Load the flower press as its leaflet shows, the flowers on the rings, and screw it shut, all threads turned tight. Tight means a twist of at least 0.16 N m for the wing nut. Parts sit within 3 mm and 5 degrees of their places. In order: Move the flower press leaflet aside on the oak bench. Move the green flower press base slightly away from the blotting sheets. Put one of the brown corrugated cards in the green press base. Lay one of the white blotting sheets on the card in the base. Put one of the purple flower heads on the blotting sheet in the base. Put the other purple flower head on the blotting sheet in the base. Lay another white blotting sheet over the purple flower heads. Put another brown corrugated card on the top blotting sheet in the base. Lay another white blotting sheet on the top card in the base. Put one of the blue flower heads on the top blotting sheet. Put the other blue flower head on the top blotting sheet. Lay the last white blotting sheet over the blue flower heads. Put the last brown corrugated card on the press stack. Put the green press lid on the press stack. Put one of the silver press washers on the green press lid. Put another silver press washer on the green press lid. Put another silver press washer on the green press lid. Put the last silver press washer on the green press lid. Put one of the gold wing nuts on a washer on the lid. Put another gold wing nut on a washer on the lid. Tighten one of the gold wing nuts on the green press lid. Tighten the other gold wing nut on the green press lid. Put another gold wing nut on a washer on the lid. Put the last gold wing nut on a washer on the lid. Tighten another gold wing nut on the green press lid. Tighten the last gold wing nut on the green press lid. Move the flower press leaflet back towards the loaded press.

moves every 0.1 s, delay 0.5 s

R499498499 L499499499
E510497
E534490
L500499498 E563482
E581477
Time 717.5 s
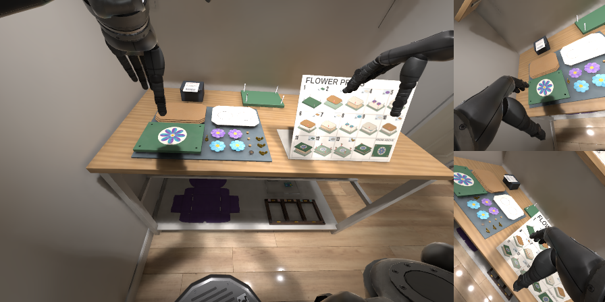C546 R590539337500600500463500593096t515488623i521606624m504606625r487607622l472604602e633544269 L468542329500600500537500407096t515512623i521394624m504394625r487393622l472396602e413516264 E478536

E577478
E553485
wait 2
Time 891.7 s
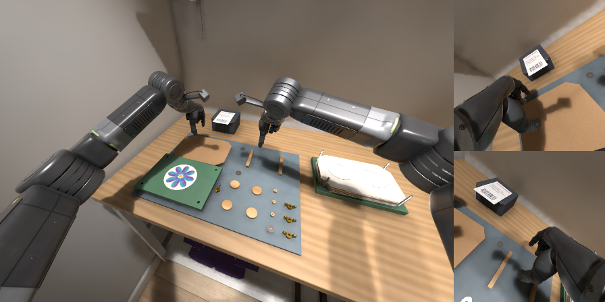C541 R534585367493600502526499597040t515509624i515584625m506544574r490540566l478539560e595546294 L474585383507600499474501403040t515491624i515416625m506456575r491460566l479461560e420563299 E500530

R494517500 L494516501
R501509499 L501509499
R501503499 L501502498
hold
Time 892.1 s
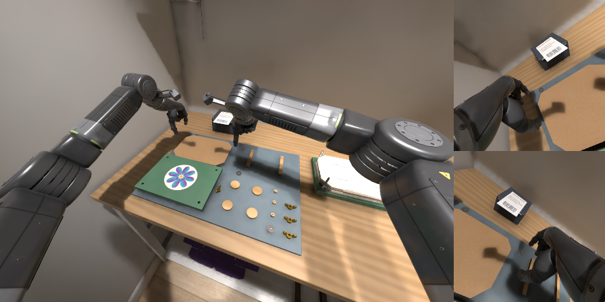C541 R511588370494600503532499595040t515509624i515584625m506544574r490540566l478539560e576546301 L452588390507600499468501405040t515491624i515416625m506456574r491460566l479461560e415562297 E500530

hold
R501499499
L501499499
hold
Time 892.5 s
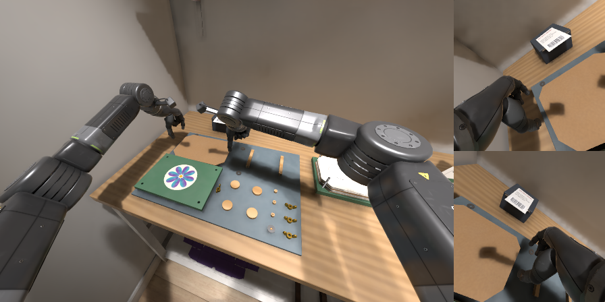C541 R508593370494600503532499595040t515509624i515584625m506544574r490540566l478539560e571549302 L448594390507600498467501406040t515491624i515416625m506456574r491460566l479461560e414565296 E500530

hold
hold
R502499499 L502498499
hold
R502499499 L502498498
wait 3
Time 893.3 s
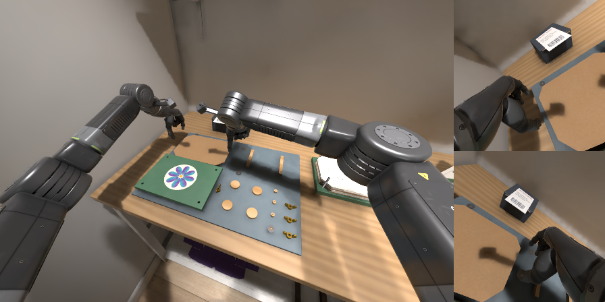C541 R508594370494600503532499595040t515509624i515584625m506544574r490540566l478539560e571549302 L448594390507600498467501405040t515491624i515416625m506456574r491460566l479461560e414565296 E500530

R499499494 L499499493500499500500
R498499489500499500500 L497498487
R497499486 L496498483500498501500
R498498487500499500500 L496497484
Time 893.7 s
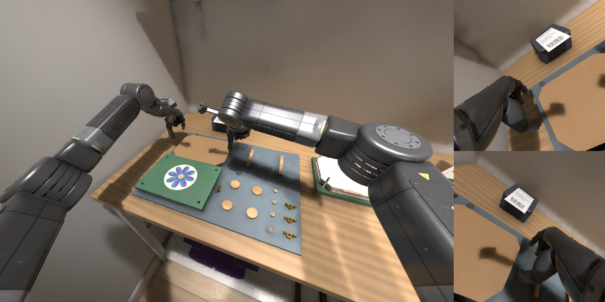C541 R508594370494600503532499595040t515509624i515584625m506544574r490540566l478539560e571549302 L449594390507600498467501405040t515491624i515416625m506456574r491460566l479461560e414565296 E500530

R498499492 L498498489
R500499496500499500500
L501499498
R501499499
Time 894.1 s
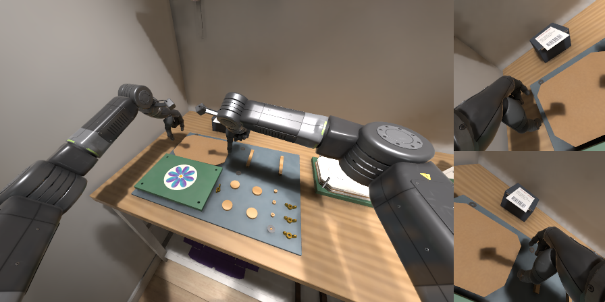C541 R507594367494600503532499595040t515509624i515584625m506544574r490540566l478539560e572549302 L448594387507600498468501405040t515491624i515416625m506456574r491460566l479461560e411566295 E500530

hold
hold
hold
R501504499 L500504499
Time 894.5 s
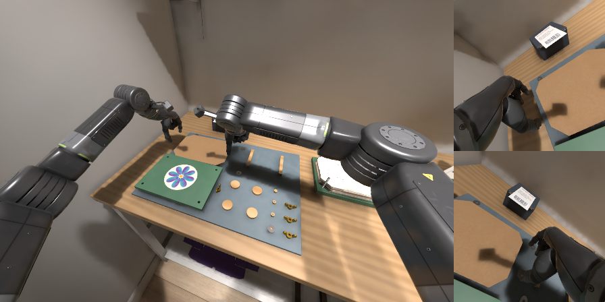C541 R507594365494600503531499595040t515509624i515584625m506544574r490540566l478539560e573549302 L447594384506600499469501405040t515491624i515416625m506456574r491460566l479461560e407568293 E500530

R500510499 L500509499
R500517499 L500516499
R500519499 L501519500
R501518499e500508500 L501518499
R501514498 L501514499
R501506499
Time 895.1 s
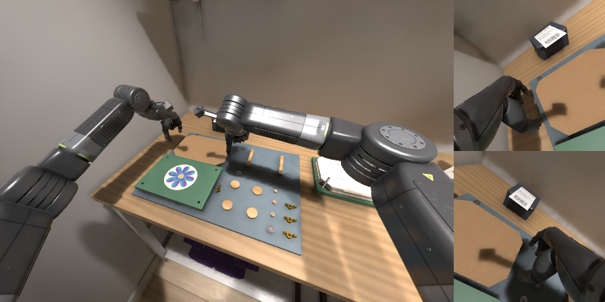C541 R507594365494600503531499595040t515509624i515584625m506544574r490540566l478539560e573549302 L447594384507600498469501405040t515491624i515416625m506456574r491460566l479461560e407568293 E500530

R501502499 L501503499
L501499499
hold
hold
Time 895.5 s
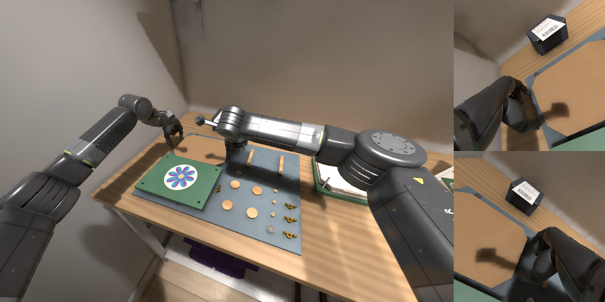C541 R506602365494600503531499595040t515509624i515584625m506544574r490540566l478539560e573553302 L447602384507600498469500405040t515491624i515416625m506456574r491460566l479461560e407572292 E500530

R498499500 L504498498
R495499501 L507499497
R493500501 L509499496
R494499502 L509499496
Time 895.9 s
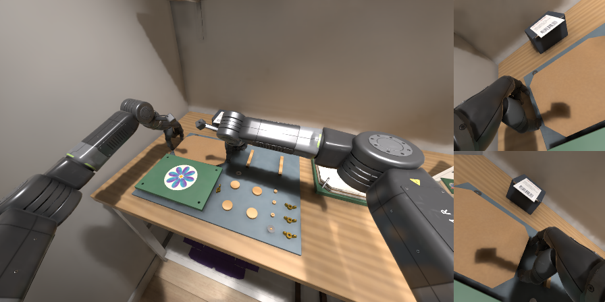C541 R506604365494600503531499595040t515509624i515584625m506544574r490540566l478539560e573554303 L447604385507600498469500405040t515491624i515416625m506456574r491460566l479461560e407573292 E500530

R496499500
R497499500500500501500 L506499498i501500500
R498499499t504500501 Lt503500501
R498498499i502500500 L505498499t504500501
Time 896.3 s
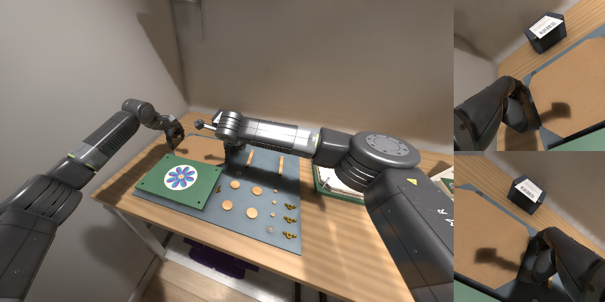C541 R505604366494600503531499595040t515509624i515584625m506544574r490540566l478539560e572554303 L448604384506600498469500405040t515491624i515416625m506456574r491460566l479461560e407573292 E500530

R498494499t505501501 L505494498
R498487499 L505487498t505499500i502500500e501492502
R498477499t506501500 L504477498t506499500i503501500
R498468498t505499500i502498501 L505469498t504498500i502504500m500500499l500500499
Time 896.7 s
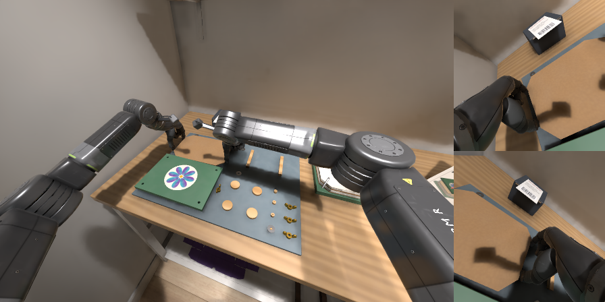C541 R504604366494600503531499595040t512509624i514584625m506544574r490540566l478539560e570554303 L449604384506600498470500405040t512491624i514415625m506456574r491460566l479461560e407574292 E500530

R503461498t503502500i501495500m500500498r500500498l501500498e502480498 L511462497t502497500i501505500m500500497r500499498l500500498
R512460498501499500500t503503500m500500497r500500497l501500497 L519460496501500499500t502498500i501504500r500500497l500500497
R528470497500497500500m500500497r500500497 L534469492500499499500i501502500m500500497r500500498
R543483495500496500500i501498500m500500497r500500497l500501498 L548482489500498499500r499500499
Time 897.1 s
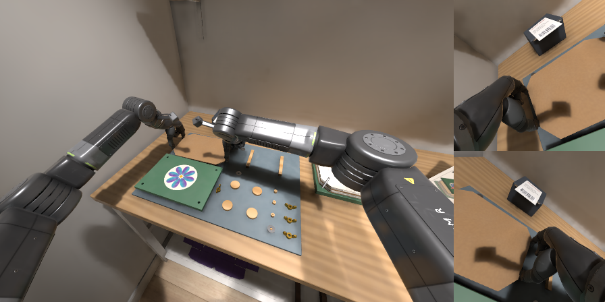C541 R504602366494600503531499595040t512509625i514585625m506544574r490540566l478539560e570553303 L449602384506600498470500405040t513490624i514415625m506456574r491460566l479461560e407572292 E500530

R553493495500496501500t503502500i502499500r500501498e548500486 L557494488500497500500t503499500i501501500
R555497495500496501500r500501500e548502483 L559497488500497500500m500500501e524497510
R554497495500496501500t503501500i502500500m500500501e545503481 L559497487500497500500r500500501l501500501
R553498494500496500500r500500501l500500501e544505478 L558497486500497500500
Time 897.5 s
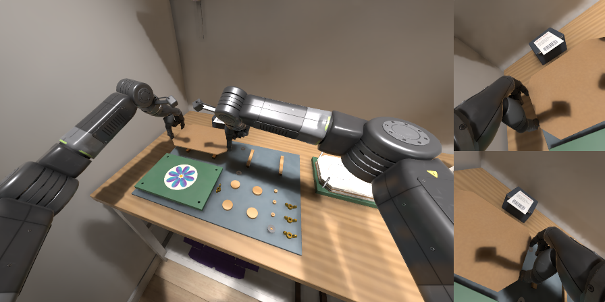C541 R508588366494600504531498595039t512509624i514582625m506544572r490540564l479539558e572546302 L452588383507600499471501404039t512490624i514417625m506456572r491460563l479461557e408566294 E500530

R553498495500496500500e542505476 L558499487500497499500i501501501m500500501
R553498498500495500500t503500500m500500501r500500501e537505476 L558499490500497499500
R552498502500495501500l501499501e532506477 L557499495500497499500
R551498506500496501500m500500501r500500501e527506479 L556497499501498500500i502501500
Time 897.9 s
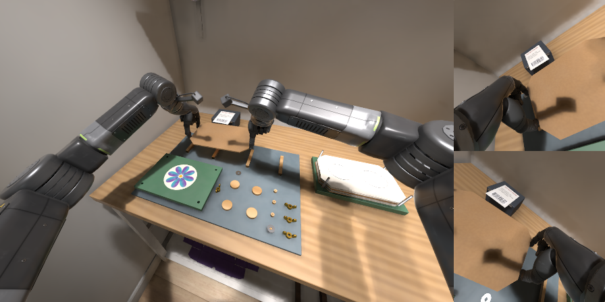C541 R528586364494600503526499596038t512510624i514583625m506544570r490541562l479540556e589545297 L472586379507600499475501403039t512490624i513417625m506456571r490460563l478461557e415564297 E500530

R545499508500497500500i501499501e520504483 L550498502501498500500
R537498510500497500500m500500501 L542498504500498500500
R525497509 L531497504
R516498506501498500500 L522499502
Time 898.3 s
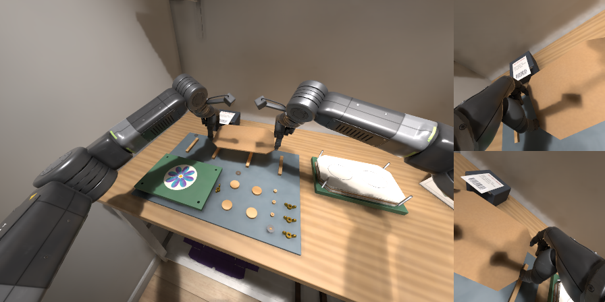C541 R549586364494600502521499598039t512510624i514584625m506544571r490541563l478540557e606548288 L492586376507600499480500402039t512490624i513416625m506456572r490460564l479461558e426563301 E500530

R506498503 L512499501501500499500
R500498501r500500501
hold
hold
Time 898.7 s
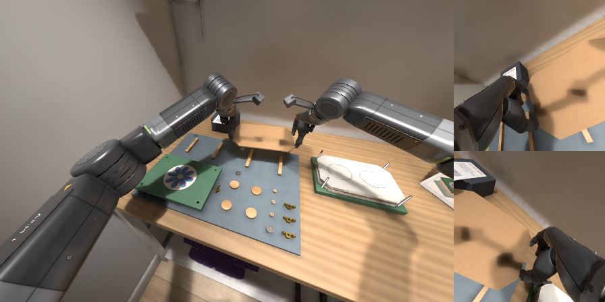C541 R567586368493600502518499598039t513510624i514584625m506544572r490541564l479539558e614549281 L510586378506600499483500401039t512490624i514416625m506456572r490460564l479461558e442560304 E500530

Lr500500501 B499497499
B494488495
B488475489
B481462482
B476453478
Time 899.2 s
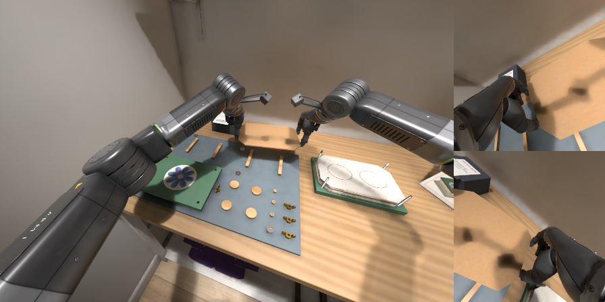C541 R571586369494600502517499598039t512510624i514584626m506544573r490541565l479539558e615550279 L513586379506600500484501401039t512490624i514416625m506456572r490460564l479461558e448559304 E500530

B472446475
B471443474
B472445474
B474450476
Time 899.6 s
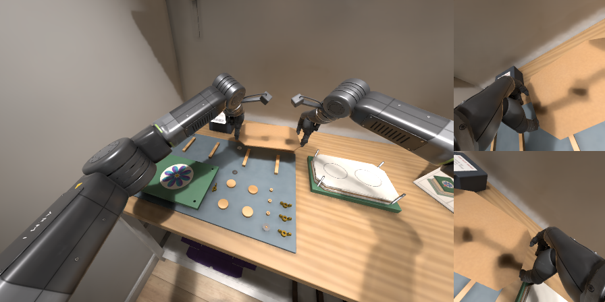C541 R571586369494600502517499598039t512510624i514584626m506544573r490541565l479539558e618550278 L514586378507600500484501401039t512490624i514416625m506456572r490460565l479461558e450559303 E500530

Lt503500500m500500501 B478457480
B484468485
B491481491
hold
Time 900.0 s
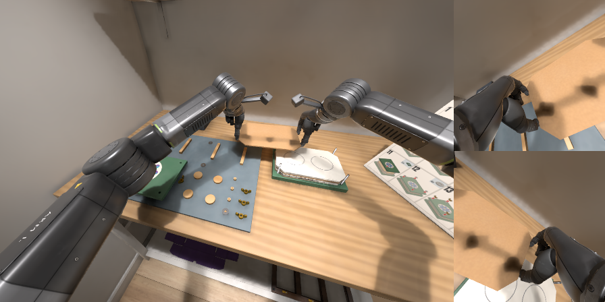C541 R571586369494600503517498598039t513510624i514584626m506544573r490541565l479539558e615550279 L513586379506600500484501401039t512490624i514416625m506456572r490460565l479461558e448559304 E500530

hold
hold
hold
hold
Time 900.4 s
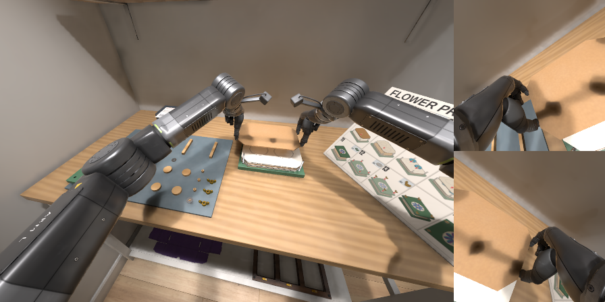C541 R570586369493600503517498598039t512510624i514584626m506544573r490541565l479539558e614550280 L513586379506600500484501401040t512491624i514416625m506456573r490460565l479461558e447559305 E500530

hold
hold
R495498499
hold
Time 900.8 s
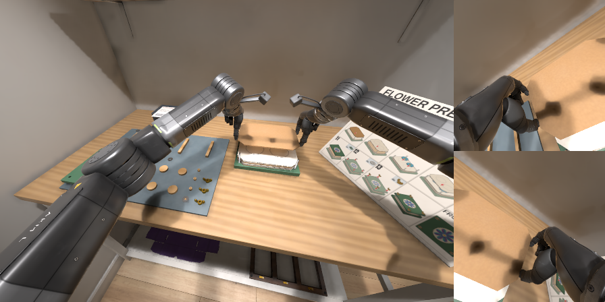C541 R570586369494600502517499598039t512510624i514584626m506544573r490541565l479539558e616550280 L513586379507600500484501401040t512491624i514416625m506456573r490460565l479461558e448559304 E500530

hold
hold
hold
hold
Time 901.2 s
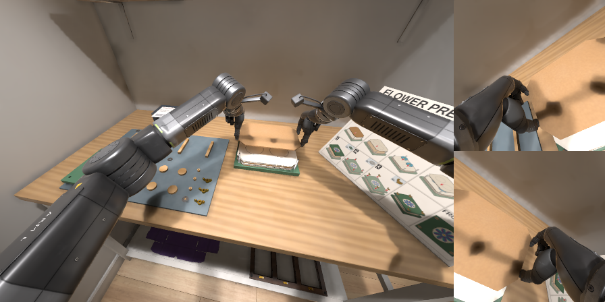C541 R571586369494600503517499598039t512510624i514584626m506544573r490541565l479539558e615550279 L513586379506600500484501401040t512491624i514416625m506456573r490460565l479461558e448559304 E500530

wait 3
R496501493 L502501492
R495503486500500500500 L502504486500501499500
R494506481 L501507481
R494507480 L501508480499502499500
R495508486 L501508486
R496507493 L502507493
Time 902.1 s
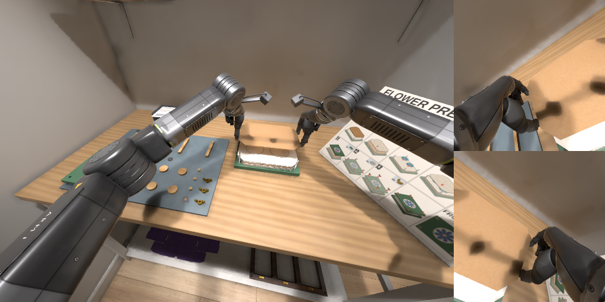C541 R571586369494600503517499598039t512510624i514584626m506544573r490541565l479539558e615550279 L513586379506600500484501401040t512491624i514416625m506456573r490460565l479461558e448559304 E500530

R496506498499500501500 L502507497
R496506499 L502507498
R496510499 L502510498
R496514499 L502514498
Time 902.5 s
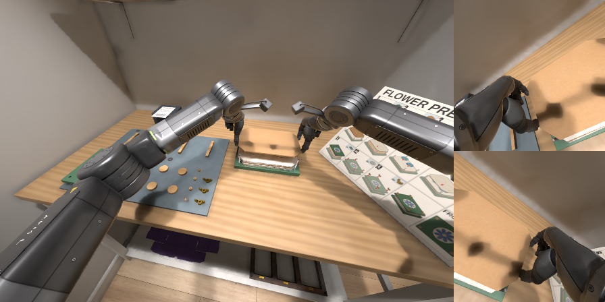C541 R570589362494600503518498598039t512510624i514584626m506544573r490541565l479539558e619551276 L513589373507600500483501401040t512491624i514416625m506456573r490460565l479461558e444562304 E500530

R496514499 L503515498
R497511499l500500501 L502511498
R500505498t502500501i501500500m500500501 L499505499i501500500l500500501
R502501498t502498501i501502500r500500501 L496501499t503501500i501499500m500500501r500500501
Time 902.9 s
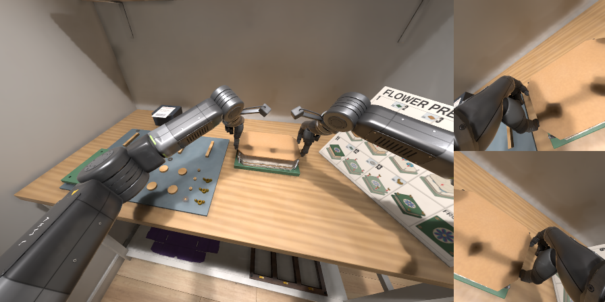C541 R570592362494600502519500598039t512510624i514584626m506544573r490541565l479539558e619552275 L513592372507600499483500401040t512491624i514416625m506456573r490460565l479461558e443565304 E500530

R504499498t502498500m500500501l500500501 L495499499t503502500i501498500l500500501
R504498498t502498500i501502500m500500501 L495498500m500500501r500500501l500500501
R503493498 L496493500
R500486499 L497486500i500499500
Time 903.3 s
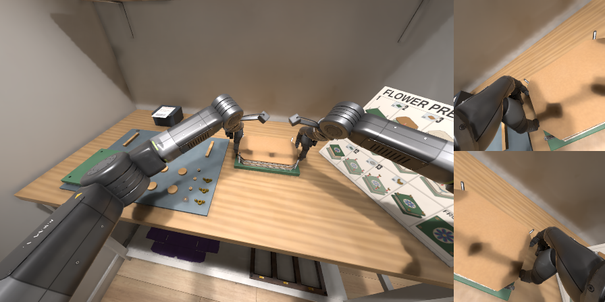C541 R570598362493600502518500598039t512510624i514584626m506544573r490541565l479539558e620555275 L513598372507600499483500401040t512491624i514416625m506456573r490460565l479461558e442568303 E500530

R499477499e498490502 L498477499
R499471499e498486501 L499472499
R499472499 L499473498
R499479499 L499479498
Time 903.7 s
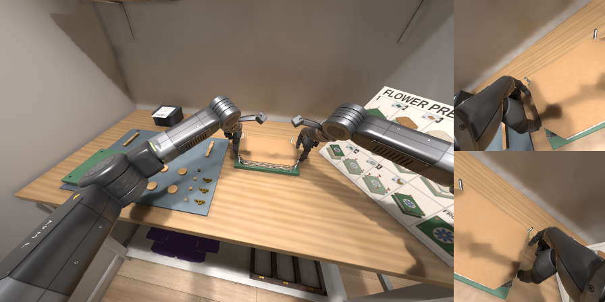C541 R572598361493600502518500598042t515508625i515586626m506544574r490541566l479539559e621555274 L512598372507600499482500402042t515492624i515414625m506456574r490460566l479461559e441569303 E500530

R499489499 L499489499
hold
hold
hold
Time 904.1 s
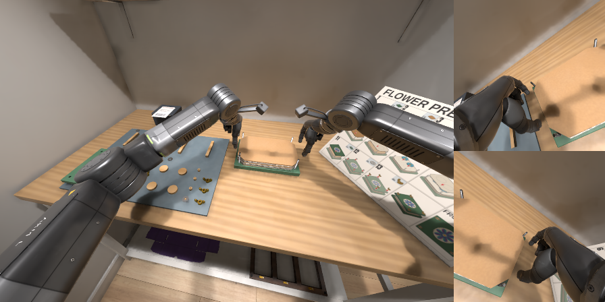C541 R572589361493600502518499598043t515507625i515586626m506544574r490541566l479539560e620552274 L511589373507600499482500402043t515493624i515414625m506456574r490460566l478461560e441565304 E500530

hold
hold
hold
R498499499 L498499499
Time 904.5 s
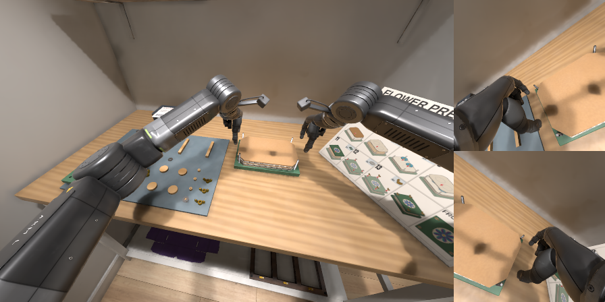C541 R572586362493600502518500598043t515507625i515586626m506544574r490541566l479539560e620550275 L511586373507600499482500402043t515493624i515414625m506456574r490460566l478461560e442562304 E500530

L497499499
hold
R498498499
L499499499
hold
B499504503
B497515510
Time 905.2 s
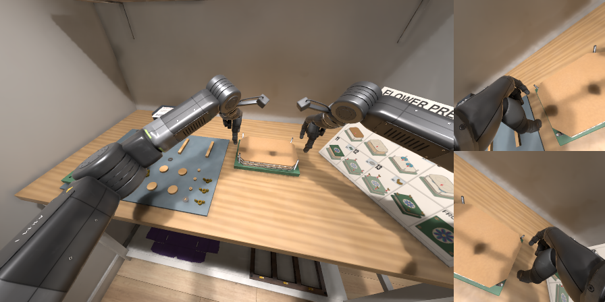C541 R572586362493600502518500598043t515507625i515586626m506544574r490541566l479539560e620550275 L511586373507600499482500402043t515493624i515414625m506456574r490460566l478461560e442562304 E500530

R498498499 B495531521
B492545530
B490554536
B490555537
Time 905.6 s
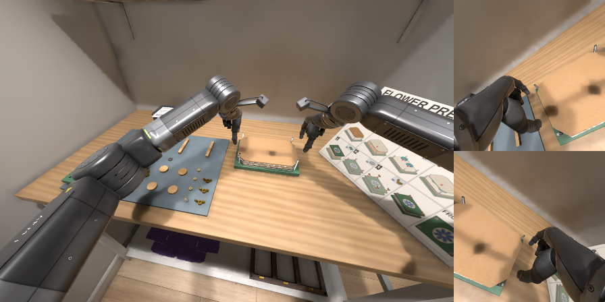C541 R572586362493600502518500598043t515507625i515586626m506544574r490541566l479539560e620550275 L511586373507600499482500402043t515493624i515414625m506456574r490460566l478461560e442562304 E500530

B491550533
B493539526
B496523516
hold
